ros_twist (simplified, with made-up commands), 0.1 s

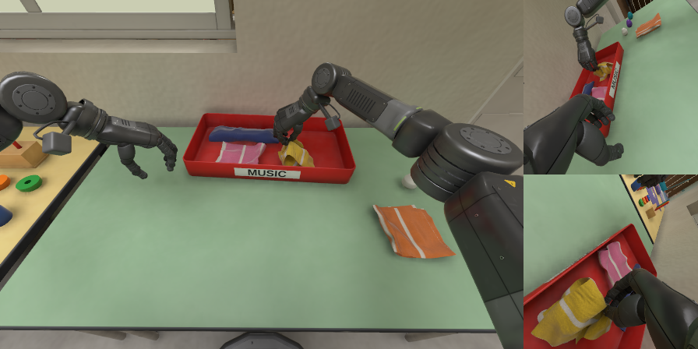R 676 -83 89, 30 -11 -95, -8 99 -14, 0, tips 14 42 124, 21 55 125, 4 54 124, -12 50 122, -28 52 109. L 480 243 162, 0 0 -100, -50 87 0, 42, tips 14 -19 124, 21 -75 125, 4 -75 126, -12 -76 122, -28 -78 109. Base. Head 0 40. Camera 141 1 513, 68 0 -74, 0 -100 0

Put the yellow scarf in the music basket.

right_twist: {linear: {x: 0.000, y: 0.035, z: -0.039}, angular: {x: -0.05, y: 0.00, z: 0.15}}
right_gripper: {position: 0.000}
right_thumb: {thumb_x: 0.000, thumb_y: 0.000, thumb_z: 0.000}
right_index: {index_x: 0.000, index_y: 0.000, index_z: 0.000}
right_middle: {middle_x: 0.000, middle_y: 0.000, middle_z: 0.000}
right_ring: {ring_x: 0.000, ring_y: 0.000, ring_z: 0.000}
right_little: {little_x: 0.000, little_y: 0.000, little_z: 0.000}
left_twist: {linear: {x: 0.000, y: 0.000, z: 0.000}, angular: {x: 0.00, y: 0.00, z: 0.00}}
left_gripper: {position: 0.042}
left_thumb: {thumb_x: 0.000, thumb_y: 0.000, thumb_z: 0.000}
left_index: {index_x: 0.000, index_y: 0.000, index_z: 0.000}
left_middle: {middle_x: 0.000, middle_y: 0.000, middle_z: 0.000}
left_ring: {ring_x: 0.000, ring_y: 0.000, ring_z: 0.000}
left_little: {little_x: 0.000, little_y: 0.000, little_z: 0.000}
cmd_vel: {linear: {x: 0.000, y: 0.000}, angular: {z: 0.00}}
head: {pan: 0.00, tilt: 0.00}
